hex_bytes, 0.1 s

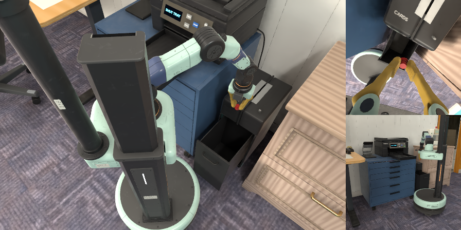R 247 773 600, 8 99 7, 88 -4 -48, 15. Camera 1388, -2 81 58, 100 2 0

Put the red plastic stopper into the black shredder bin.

7DC7F592E7FC80A845FFF
